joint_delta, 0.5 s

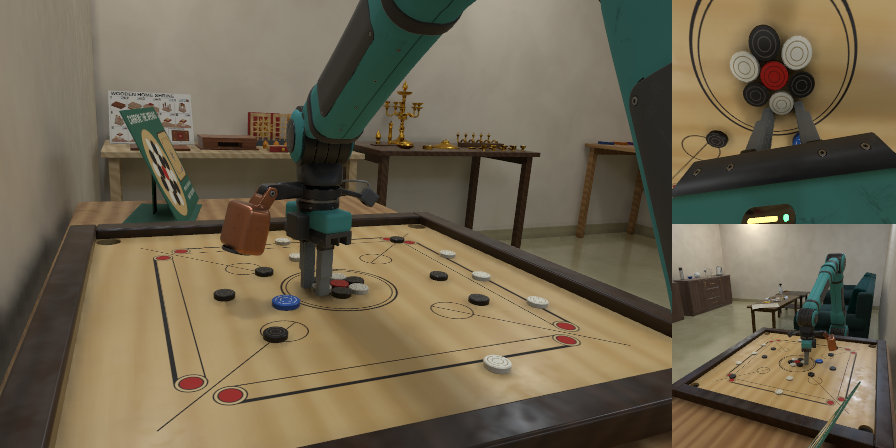R joints 1 20 98 0 62 -108, 813 -16 16, -1 0 -100, -96 -29 1, 30. Base. Camera 107 215 289, 91 -34 -23, -33 -94 5

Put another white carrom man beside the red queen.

R502499502502494497515 B500500500
